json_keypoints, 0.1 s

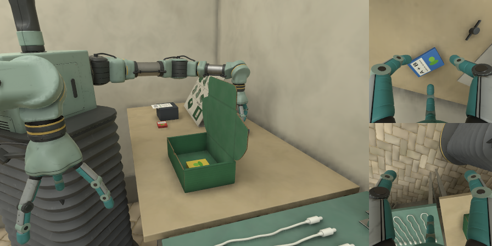R 375 -233 140, 0 0 -100, 0 100 0, 142, tips 0 -82 147, 71 41 147, -71 41 147. L 517 585 62, 0 0 -100, -100 -6 0, 87, tips 0 52 146, 45 -26 146, -45 -26 147. Base. Camera 756 -467 441, -41 84 -34, 90 43 -3
{"right": {"points": [375.9, -233.3, 260.5, 375.3, -314.3, 140.4, 375.7, -152.2, 140.5], "thumb": [0.0, -81.9, 146.5], "index": [71.0, 41.0, 146.5], "middle": [-71.4, 41.4, 146.5]}, "left": {"points": [517.8, 585.5, 181.6, 463.7, 582.4, 61.8, 570.9, 588.4, 61.4], "thumb": [0.0, 51.9, 146.4], "index": [44.6, -25.8, 146.5], "middle": [-44.7, -25.7, 146.5]}, "base": [0.0, 0.0, 0.000]}

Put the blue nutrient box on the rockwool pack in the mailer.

{"right": {"points": [375.9, -233.1, 260.5, 375.4, -313.8, 140.3, 375.7, -152.1, 140.6], "thumb": [0.0, -81.6, 147.1], "index": [71.1, 41.1, 146.5], "middle": [-71.2, 41.4, 146.6]}, "left": {"points": [517.9, 585.8, 166.6, 463.5, 582.4, 46.9, 571.2, 588.9, 46.4], "thumb": [0.0, 52.2, 146.4], "index": [44.8, -25.7, 146.5], "middle": [-45.5, -25.6, 146.5]}}
